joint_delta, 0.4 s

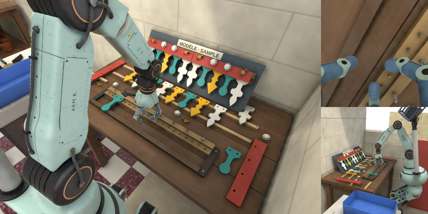R joints 2 12 125 7 38 2, 341 2 60, -8 7 -99, 98 -17 -9, 42, tips 0 -36 145, 22 13 145, -23 13 144. Torso joints 184. Base. Camera -109 -314 676, 62 33 -71, 46 -89 -2

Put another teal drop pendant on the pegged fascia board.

R684509494513501308511t500501501i508505502m493505502
